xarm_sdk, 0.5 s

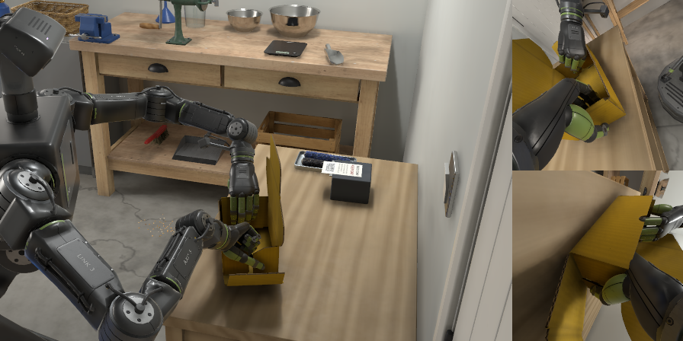R 514 -106 32, 75 -20 -63, 13 98 -16, 0, tips 13 38 124, 17 50 125, 6 46 63, -10 43 56, -22 42 51. L 485 98 40, -5 -4 -100, 7 100 -5, 39, tips 15 -21 124, 21 -74 125, 4 -76 125, -13 -73 122, -27 -75 109. Base. Camera 307 -1212 871, 15 87 -47, 99 -16 3
right.set_servo_cartesian([513.9, -105.8, 32.0, -165.7, 49.3, -176.6])
right.set_gripper_position(0)
right.move_thumb(13.3, 37.9, 123.9)
right.move_index(16.7, 50.4, 125.3)
right.move_middle(6.4, 45.7, 62.9)
right.move_ring(-10.1, 42.6, 56.1)
right.move_little(-21.8, 41.5, 51.2)
left.set_servo_cartesian([485.1, 97.6, 39.7, -177.3, -2.6, 175.9])
left.set_gripper_position(342)
left.move_thumb(14.9, -21.2, 124.2)
left.move_index(21.1, -74.0, 125.1)
left.move_middle(4.0, -75.6, 125.4)
left.move_ring(-12.6, -73.1, 121.8)
left.move_little(-27.3, -74.8, 109.0)
base.move(0.0, 0.0, 0.0)

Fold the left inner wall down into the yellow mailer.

right.set_servo_cartesian([513.2, -107.9, 23.0, -164.4, 48.6, -176.3])
right.move_thumb(18.0, 62.1, 113.2)
right.move_index(21.7, 26.5, 113.3)
right.move_middle(6.4, 44.6, 62.5)
right.move_ring(-10.3, 42.8, 55.7)
right.move_little(-21.2, 40.6, 51.9)
left.set_servo_cartesian([486.6, 104.7, 30.7, -185.7, -2.7, 176.7])
left.set_gripper_position(298)
left.move_thumb(14.9, -27.5, 124.2)
left.move_index(21.1, -75.6, 125.1)
left.move_middle(4.0, -75.5, 124.9)
left.move_ring(-12.6, -72.0, 121.8)
left.move_little(-27.5, -65.2, 109.0)
base.move(-0.1, 0.0, 0.0)
